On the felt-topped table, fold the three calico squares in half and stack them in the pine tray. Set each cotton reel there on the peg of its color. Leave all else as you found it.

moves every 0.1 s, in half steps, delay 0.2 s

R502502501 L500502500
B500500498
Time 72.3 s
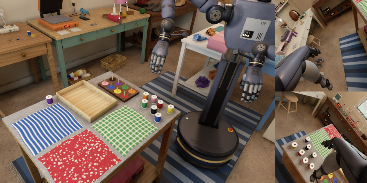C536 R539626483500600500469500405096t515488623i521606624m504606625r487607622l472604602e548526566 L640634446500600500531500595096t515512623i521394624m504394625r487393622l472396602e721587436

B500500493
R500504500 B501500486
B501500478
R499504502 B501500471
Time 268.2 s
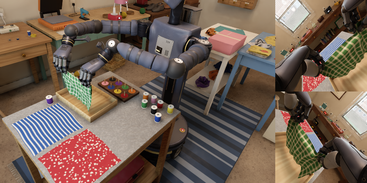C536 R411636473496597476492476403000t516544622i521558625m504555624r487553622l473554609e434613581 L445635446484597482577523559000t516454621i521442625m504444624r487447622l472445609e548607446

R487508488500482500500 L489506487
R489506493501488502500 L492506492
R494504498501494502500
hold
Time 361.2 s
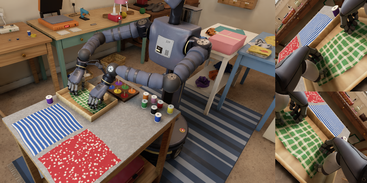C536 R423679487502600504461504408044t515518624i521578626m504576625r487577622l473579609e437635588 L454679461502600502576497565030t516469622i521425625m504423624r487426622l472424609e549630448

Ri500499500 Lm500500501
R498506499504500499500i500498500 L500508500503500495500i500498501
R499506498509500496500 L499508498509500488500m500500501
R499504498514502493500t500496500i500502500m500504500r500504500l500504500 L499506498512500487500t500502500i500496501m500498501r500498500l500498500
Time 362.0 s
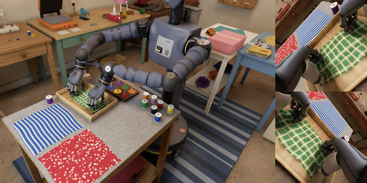C536 R423678488505599512461513409050t515515624i521579625m504580625r487580622l473582609e437634584 L454678461509599508575487564045t514483624i521424626m504422625r487422622l472420609e546629450

R503510511491500504500t500495500i501508500m500509500r500505500l500503501 L505514503494500507500i500492500m500495500
R502512507488500505500i500507499 L506514502492500508500i500492500
R501512504486500507500m501505500l500502500 L504516501491500510500t500501500
R501512502486500505500m501503500 L502514501491500510500m500499501
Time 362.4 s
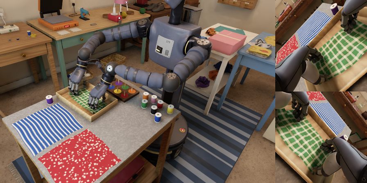C536 R424678490503600506460507409066t515508624i521589625m504589625r487587622l473588609e437635588 L455678462505600505576493565054t515487624i521418625m504418625r487418622l472417609e548629449

R500510500491500504500i500497500m500501500 L502514501494500507500i500498500
R499508498495500503500t501497500i500498501m500502501r500502500l500503499 L500512500497500503500t500502500i500496500m500497501r500498500l500497500
Rm500499501 L497512497t500503500i500501500
R497510497t501495500i500502500m500499500r500503500l499504498 L495512495t500506500i501500500m500494500r500496500l501498500
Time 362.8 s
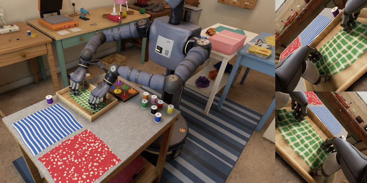C536 R424679490499600498460497408070t514506624i521590625m504592625r487588622l473589609e437636594 L455679462498600499576502565057t515488624i521414625m504417625r487418622l472416609e550631448

R497510495501500498500m500499500 L495512495501500498500i500501500l501498500
R497510495t501493500i500503500m500502500r501504500l499504498 L495512495t500507500i500498500m501493500r500496500l500496499
R497510495t502494500 L497512495t500507500m501494500
R497508495t502493500i500504500m500504500r500504500l499507497 L497512495t500509500i500496500m500492500r500496500l500496499
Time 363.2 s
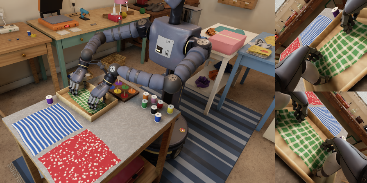C536 R424679489499600498460498408075t514502624i521592625m504592625r487592622l473590609e437636593 L454679461499600499576502565065t515493624i521413625m504413625r487413622l473411609e550631448

R498508493t501494500 L495512495t500508500m500493500
R498508493t501494500i500504500m500506500r500504500l499507497 L495512495t500510500i500496500m500493500r500495500l500497499
R497508495t501495499m500506500 L497512495t501509499l500498499
R497508495t501494499i500503500m500507500r500504500l499506497 L497512497t501510499i500496500m500494500r501495500l500496498
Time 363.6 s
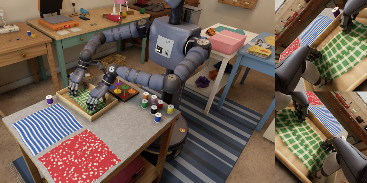C536 R423679488499600498460498408086t515495624i521596625m504595625r487596622l473594607e437637592 L453679461499600499576501565077t515499625i521409625m504405625r487409622l472407608e549631448

R497508495m500506500 L497512497
R497508495t501495498i500503500m500507499r500504500l500505498 L497512497t501509499i500496500m499493500r500496500l499494498
R497508495t500497499m499507499 L497510497i500497500
R498508493t500496499i500503500m499508500r500504500l499505497 L497510497502500499500t500509498i500496500m499493500r500496500l499494497
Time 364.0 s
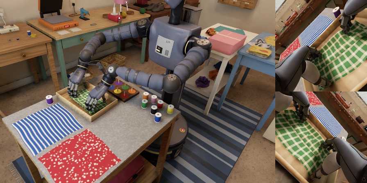C536 R423679487499600498460498408096t516490624i521600625m504601625r487601622l473598606e437637591 L453679460499600499576502565088t515505624i521405626m504401625r488404622l473406607e549631449

R498506493 L497510497i500497500m500495500
R497506495t500497499i500503500m500506500r500503500l500503498 L497512497t500507498i500496500m500494500r500496500l500497498
R495506495r500502500l500501500 L495510497t500499501
R495506495t500499499l501499501 L495510497t500495502l501500500e496492501
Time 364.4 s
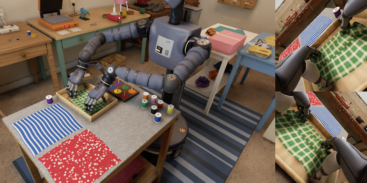C536 R423680487499600498460498408096t515487623i522604625m504607625r487604622l472602603e437637590 L452679459499600499576501565096t515513623i521400625m504395625r488400622l472400604e548631449

Rm500501500l500500501 Lm500500501l501501501e498492499
Rt500502500m500499500l500501500 Lm500501500
Lt500498501i500499500m500500501r500501500l500498499
Rt500502501m500498500 L501510498t500492502i500503501m500503501r500503500l500502501
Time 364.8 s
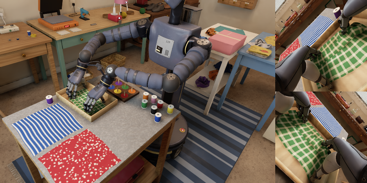C536 R422680486499600498460497408096t516485622i522604625m504610625r487606622l472603603e437637590 L451679459498600499576502565096t515510624i521398625m504393625r487398622l473400604e548630449

Rt499502501m500497500 Lt500485503i500507502m500506501
Rt499502501 Lt500484503i500507502
Rt499503501m500497500 Lr500501500
Rm500497501 Lm500503501r500501500
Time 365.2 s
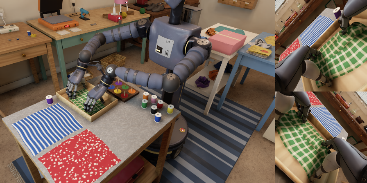C536 R422680486499600498460497408096t515486622i522604625m504608625r487606622l472604602e437637590 L451679459499600499576502565090t515503625i521401626m504396625r488400622l473402606e548630449

Rt500503501 Lt501497500i500502500m500502500
Lt501499500i500501500m500501500r500501500
Lt501501500
Rm501498501 Lt501502500i500498499r500502500l499500500
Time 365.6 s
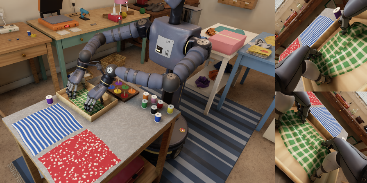C536 R422680486499600498460497408096t515488623i522604625m504607625r487606622l472604602e437637590 L451679459499600500576501565081t514498626i521405627m504399626r488402622l473403606e548630449

R499500498502500499500t501503501 L500508500t501504499i500497499m500499500r500501500
R499490498i499499500m501495500r500498500l500499501 L502498501t500505499i500496499
R500480500t500502501m500495500 L502488501t500497500i500499499m500501500
R503472505498500501500t500502501m500499500r500500499l499500500 L504476501498498501500t500487501i500504500m500504500
R504474507495500503500t500503501m499500500r500494500l500495503 L505474503495500503500t501480502i500507501m500505501l500498499
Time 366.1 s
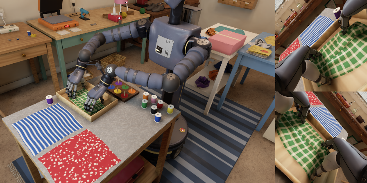C536 R422678486500600499460499408096t515490623i521602626m505603626r487605622l472604603e437637589 L451679459499600500576501565085t515502626i521405627m504398626r488403622l472404607e548630449

R503480505t500507502i500501500m500499500 L503478505497500503500t501484501i500505500m500505501r500501500l500499499
R503486503498500501500t500502500i501501499m500497500r500496500l500498501 L501486502497500503500t500511498i500492497m500504500r500503500l500501500
R503490503496500501500t500502500i501500499m500496500r500498500l500499500 L502492501t499517497i500491496m500503499r500504500
R503492505496500501500t500501499i500498499m500496500r500498500l500499501 L504496501498500501500i500495497m500503499r500505500l499500500
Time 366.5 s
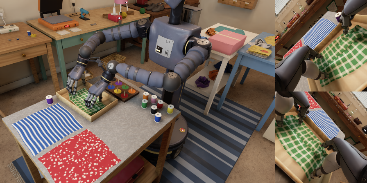C536 R423672487498600496460496408089t515496625i521599626m504601626r488599622l472598606e437635591 L452673459497600497576504565062t516485627i521413629m504404626r488404622l473407608e549628448

R503496505498500501500t499500500i499500500m499500500r500496500l500499501 L503496503499500504500t500504498i500498498m500504499r500504500l499499500
R503498505498500501500t500508501i500496501m500498500r500496500l500499500 L501498502t500498500i500503500m500505500r500504500l499501500
R505500503t500503500i500496500m500496500r500497500l500498501 L502500501498500501500t500496500i500504500m500505500r500504500l500501500
R503502505498500499500r500496500l500498501 L501500502498500501500t500495500i500505500m500505500r500505500l500503501
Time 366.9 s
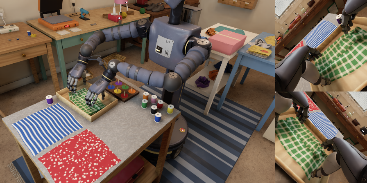C536 R424671488497600494460493409085t515498625i521598626m504598626r488595622l473595607e437634593 L453672460495600496576506565075t515499624i521408625m504409625r488409622l472409609e550627447

R503502505t500499499i500498499m500495500l499499500 L503500503i500504500m500504500r500504500l500503501
R505502505498500501500t500501500i500497500m500495500r500496500l500498501 Lt500497500i500504500m500505500r500504500l500504500
Rt500503500i500495500m500495500r500496500l500498501 L502504501t500496500i500505500m500504500r500504500l500504500
R503504503500500500500i500495500m500495500r500496500l500497501 L501504502t500496500m500505500r500505500l500504500
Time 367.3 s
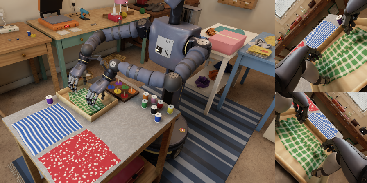C536 R424670489497600493460492409078t515500625i521593625m504593626r488592622l473592608e437634594 L453671460494600495576508565065t515494625i521414625m504414625r488414622l472412609e550627447

R503504503t500503500i500496500m500495500r500496500l500496501 L501504502t500495500i500505500m500504500r500504500l500504500
R503504503i500495500m500495500r500496500l500496500 L501504502t500496500i501505500m500505500r500505500l500505500
R503504505t500503500i500495500m500496500r500496500l500497500 L504504501t500495500i501505500m500504500
R503504505502500499500t500508500i500495500m500496500r500496500l500497500 L504504501t500496500i500505500m500505500r500505500l500504500e499488498
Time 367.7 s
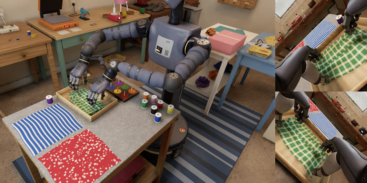C536 R425671489497600492460492409068t515504625i521587625m504587626r488587622l473588609e437635595 L453671460494600495576508565055t515489625i521419625m504420625r488419622l472418609e550627447

R503504503t500501500i500499500m500499500r500495500l500495500 L502506501501500498500t500496500i500504500m500504500r500504500l500504500
R503504503502500499500t500507500i500495500m500497500 L501504502502500499500t500496500i500505500m500505500r500505500l500505500
R503506505t500503500m500495500r500497500l499497500 L503506505502500499500t500495500i500504500m500504500r500504500l500504500
R503506505504500499500t500508500i500495500m500495500r500497500l499497500 L505506503503500497500t500495500i500505500m500505500r500505500l500504500
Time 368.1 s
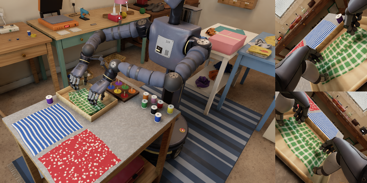C536 R426671490497600493460493409059t515508625i521583625m504583626r488581622l473583609e437635596 L454672460495600495576507565044t515484625i521425625m504426625r488425622l472423609e550627447

R503508505t500501500i500498500m500498500r500495500l500495500 L505506503t500495500i500504500m500504500r500504500l500504500
R503508503502500499500t500508499i500494499m500497499l500496500 L503506503503500497500t500495500i500505500m500505500r500505500l500505500
R501510504502500499500t500504500i500496500m500496500 L503510503t500495500m500503500l500503500
R501512504504500499500t500505500 L503512503503500497500t500498500i500501500m500501500
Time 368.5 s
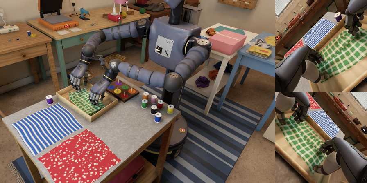C536 R426672491498600496460495408049t515514625i521577625m504578626r488577622l473578609e437635596 L455673461497600497576504565032t515479625i521431625m504431625r488431622l472429609e550627447

R501514502504500499500t500506499i500497500m500498500 L502516501503500497500t500493498i500504499m500502499
R501516498505500497500t500515497i500493499m500495499e498494493 L500518500503500497500t500499500i500501500m500501500
R499520498505500497500t499499500i500501500m500499500e498496491 L500520500503500497500t500495499i500503500m500501500
R499520498m500501500e500500494 L500518500t501492498i500504499m500502499
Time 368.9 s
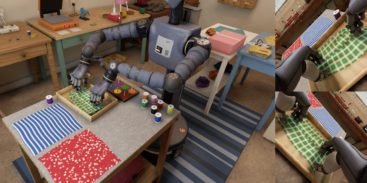C536 R426675492499600499460498408036t516522624i521572625m504574625r488575622l472577609e437635595 L455675462499600499576501565023t515473624i521435625m504434625r488434622l472431609e550628447

R502520501t500492501e501502498 L500518500t500500501i500498500m500499500
R502516501 L500516500t500503501
R500514500 L500514500t499505501
R500510500 L500512500
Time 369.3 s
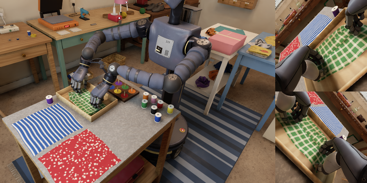C536 R426678492500600500460500408039t515520624i521574625m504574625r488575622l472577609e437635594 L455679462501600501576499565019t515470624i521436625m504435625r488434622l472431609e550630448

L502512501501500498500
Lt500503501
Li500498501
hold
L501510498503500495500t500504501i500497501
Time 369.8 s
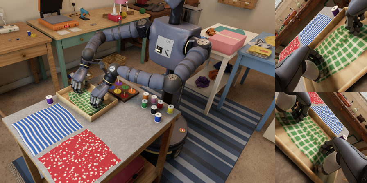C536 R427679492500600500460500408040t515519624i521574625m504574625r488575622l472577609e437636594 L455679462500600500576499565021t515471624i521435625m504434625r488434622l472431609e550630448

Ri501500500 L499510498509500490500t500505501i500496501r500499500
L501508498509500490500t500508501i500492501m500496501r500496500l500497500
L504508501506500491500t500501500i500494501m500499500r500499500l501500500
L507510504501500496500t500505499i500487500m500492500r500493500l500493500
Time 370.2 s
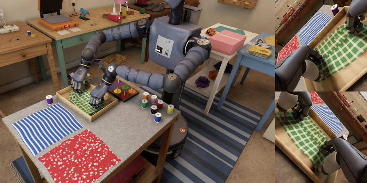C536 R427679492500600500460500408040t515520624i521574625m504574625r488575622l472577609e437636594 L455679462505600505576494565027t515476625i521434625m504433625r488432622l472430609e548630448

L509510506498500501500t500503499i500487500m500492500
L509512506495500505500i500488500m500494500
Rt500500501m499500501 L506514502492500506500i501491500
Ri499500500 L504514501494500507500
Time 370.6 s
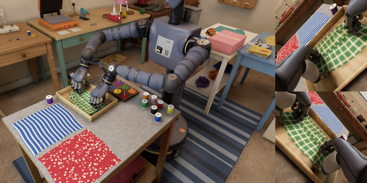C536 R427679492500600500460500408040t515519624i521574625m504574625r488575622l472577609e437636594 L456679463504600504576495565039t515480624i521425625m504426625r488426622l472424609e549630448

L502514501497500505500i501497501
Li500499501m500500501
Li500505501
Li499507500
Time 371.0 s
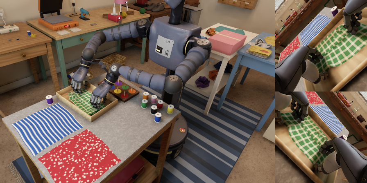C536 R427679492500600500460500408039t515520625i521574625m503574626r488575622l472577609e437636594 L457679463499600500576501565043t515480624i522419625m504425625r488425622l472424609e551631447

Rm501500500 Li499507500
Rt500499499 Li500507499
Rm501500499 Li500506499
Lm500500501
Rt500504500i500499500m500499500r500493500l500494500 Lt501498500i500501500m500501500r500506500l500506500
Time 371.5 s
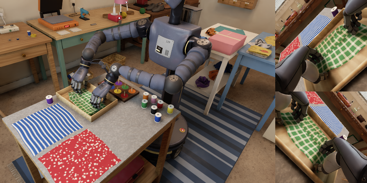C536 R427679492500600500460500408039t515520625i521574625m504574626r488575622l472577609e437636594 L457679463499600500576501565040t515481624i521425626m504426625r488425622l472424609e551631447

R499506502t501512498i500495499m500496499 L504514501498500499500t501491499i500503500m500503500
R501506504500500500500t502520496i500490498m500494499 Lt501485497i500506499m500505499r500505500
R501506504498500501500t502521495i500489498m500494499l500498500 L504514501t502478495i500510498m500506498r500503500l501502500
R499506502t501515495i500491498m500494499r500497500l500497500 L504514501499498502500t502479495i500509498m500506499r500503500l501503500
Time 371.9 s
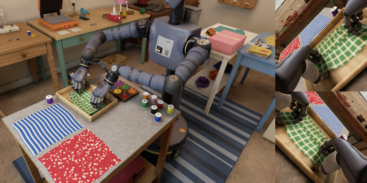C536 R427679492500600500460500408034t515523624i521572625m504573625r488570622l472572609e437636595 L457679464499600499576502565036t515479624i521429625m504427625r488430622l472428609e551631447

R501504502498500501500t500509497i500493499m500494499r500496500l500495500 L505512503i500508498m500505499r500504500l500504500
R503504505t500505499i500495500m500495500r500495500l500495500 L507512504498500499500t500493498i500506499m500505500r500504500l500505500
R501504504498500499500t500503500i500496500m500496500r500496500l500496500 L505510503498500499500t500496499i500505499m500505500r500504500l500505500
R499504504498500499500t500505499i500495499m500496500r500496500l500496500 L505510503t500496499i499505499r500504500
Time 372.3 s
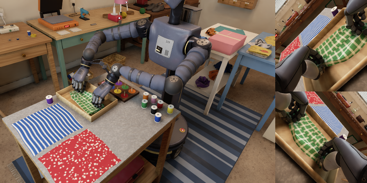C536 R427680493499600499460498408003t517544618i521560623m504565623r488566622l472568609e437636596 L457680464497600499576503565005t517457619i521439623m504434623r488434622l473432609e552632447

R501506504498500501500r500496500l500496500 L505512503500500500500t500494499i499506499m500505500r500504500l500503500
R501506504498500501500t500506498i500494498m500497499l500496500 L507512504498500501500t500494498l500502500
R503506505496500501500i500493498m500497500r500497500 L508512502498500501500t500493498i500507499m500504500r500503500l500503500
R501506504493500502500t500506498l500498500 L508512502497500503500t500493497i500508498m500504499r500503500l500503500e503492495
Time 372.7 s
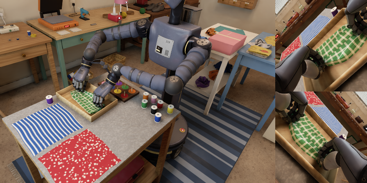C536 R427680494499600497460496408000t517546619i521559624m504560623r488561622l472563609e437636598 L458680465496600497576505565001t517456619i520441623m504439623r488439622l472437609e552632447

R501506504495500503500t501507498i499492498m500498500r500498500 L508512502497500503500t500492497i500509498l500503500e503492495
R501506504495500503500i499491498m500498500r500498500l500498500 L507512504495500503500m500503499r500502500l500503500e505500497
R500506506493500502500t501508497 L507512504495500503500t500491497i500510497r500502500
R500506506493500502500i500490497m500498500r500498500l500498500 L507514504495500503500m500504500
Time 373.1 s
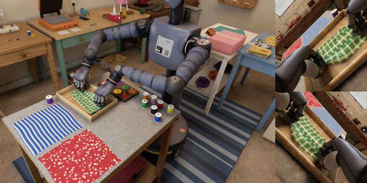C536 R428680494497600493460492409000t517547619i521560624m504557623r488558622l473560609e438637601 L459680465493600495576509565000t517455620i521441624m504442623r488443622l472441609e553631446

R502506507495500503500t501509496i500489496m500497499r500498500l500498500 L505514503497500503500m500504499r500502500l500501500
R501506504497500503500 L506512502498500501500t500490496i499511496l500501500
Rt501510496
Rr500499500l500499500 Lm501504499l500501500
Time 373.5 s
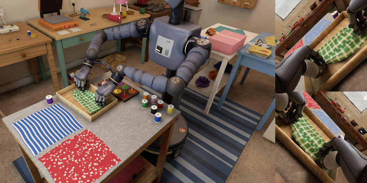C536 R428680495495599488461487409000t517547620i522559624m504555623r488555622l473557609e439637604 L459680466489599491575514564000t517455620i521441625m504442624r488445622l472443609e554632446

hold
Li499512497r500501500
hold
Li499512496m500505498
Lt500488495i499513495m500505498r500501500l500501500
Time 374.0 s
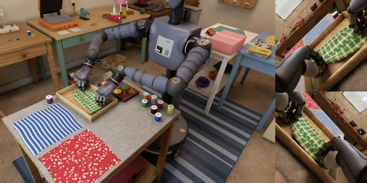C536 R428680495494599487461486409000t517547620i522559625m504555623r488554622l473556609e439637604 L460680466488599490575515564000t517455621i521441625m505443624r488446622l472444609e554633445

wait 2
R498500499 L502508499
R496494499 L501502498
R495484497 L499490496
R495474495 L497478495
R498470493 L495472495
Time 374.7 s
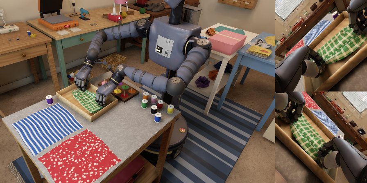C536 R428679496494599488461486409000t517547620i522559625m504555623r488554622l473556609e439637604 L460680466489599491575515564000t517455621i521441625m504443625r488447622l472445609e554632445

R496470493 L495472495
R496474493 L494474492
R494474492 L494474490
R492474492 L492474490
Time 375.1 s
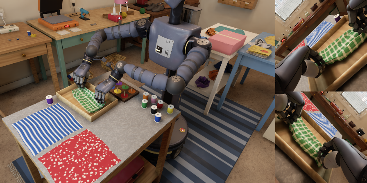C536 R427672494494599487461486409000t517547620i522559625m504555623r488554622l473556609e438634603 L459673465489599491575514564000t517455621i521441625m504443624r488447622l472445609e554629445

R492476492 L492476490e495472497
R494480492 L493482494e494476498
R495488495 L495486495
R497494497
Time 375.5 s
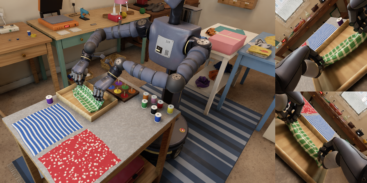C536 R425667493494599487461486409000t517547620i522559625m504555623r488554622l473556609e437633601 L457668463489599491575514564000t517455621i521441625m504443624r488447622l472445609e553626444

hold
hold
hold
R499496498 L499496498
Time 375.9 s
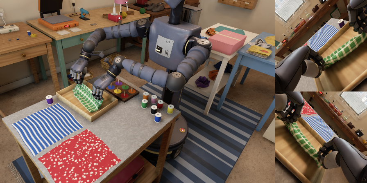C536 R425665492494599487461486409000t517547620i522559625m504555623r488554622l473556609e437632600 L456666462489599491575514564000t517455621i521441625m504443624r488447622l472445609e553625444

R497488495 L495486497
R494480492 L493476494
R492474490498498499500 L492468492499498502500
R491464487 L492460490
R491454487500498500500 L492454490500498500500
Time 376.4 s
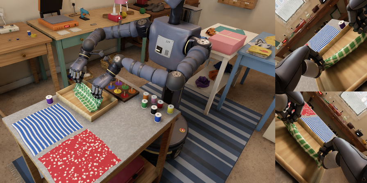C536 R424662491494599487461486409000t517547620i522559625m504555623r488554622l473556609e436632599 L456663461489599491575514564000t517455621i521441625m504443624r488447622l472445609e552623444

R491450487500496500500 L492448490500496500500
R493450488e493472481 L494448492
R494452490500496500500 L497448495499496502500e494460500
R494450490 L501448498
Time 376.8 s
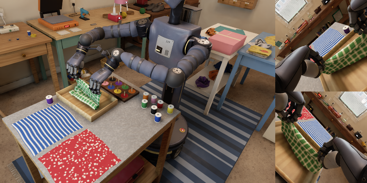C536 R422653488495599487463486408000t517547620i522559625m504555623r488554622l473556609e435629595 L454653459489599490574515566000t517455621i521441625m504443624r488447622l472445609e551619445

R494446492500496500500e496470478 L502448499500496500500
R496444493500494500500 L501446498500494500500
R497448495500494500500 L502446499500494500500
R499450498500496500500 L502448501500496500500
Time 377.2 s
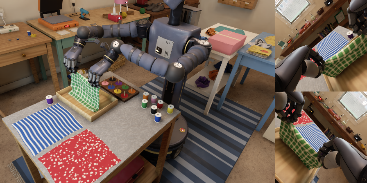C536 R420640486495599486466486407000t517547620i522559625m504555623r488554622l473556609e434622590 L454640458489599490572515568000t517455621i521441625m504443624r488447622l472445609e549609445

R499446498500496500500 L502448501500496500500
R502448501 L503450503500496500500
R501456502499498502500 L505456503
R501464502 L505464505500498500500
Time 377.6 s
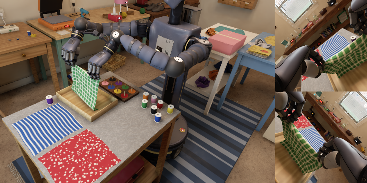C536 R420630485496599486469486406000t517547620i522559625m504555623r488554622l473556609e433619588 L454629458489599490569515570000t517455621i521441625m504443624r488447622l472445609e548605446

R501474502500498500500 L503472505
R501482502 L503482503
R502492501 L501492502
hold
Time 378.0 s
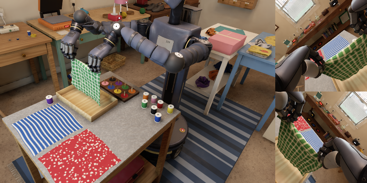C536 R420621486495599486470485406000t517547620i522559625m504555623r488554622l473556609e433615586 L455621459489599489568515572000t517455621i521441625m504443624r488447622l472445609e547601447

L500502500
hold
hold
hold
